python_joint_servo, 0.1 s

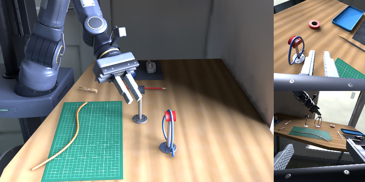R joints 9 30 0 95 62 88 38, 458 -81 1049, -10 99 -7, 95 12 28, 110. L joints 4 -6 -38 116 65 -9 102, 386 581 1008, 62 58 -54, 70 -71 5, 18. Torso joints 433. Camera 1048 688 1419, -85 -12 -51, -14 99 0
right.servo_j([0.160, 0.528, 0.002, 1.660, 1.076, 1.535, 0.655])
right.gripper.move(0.110)
left.servo_j([0.075, -0.100, -0.661, 2.024, 1.130, -0.159, 1.786])
left.gripper.move(0.018)
torso.move(0.433)

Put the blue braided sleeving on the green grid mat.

right.servo_j([0.160, 0.528, 0.002, 1.660, 1.076, 1.536, 0.655])
left.servo_j([0.092, 0.026, -0.591, 1.946, 1.468, -0.321, 1.603])
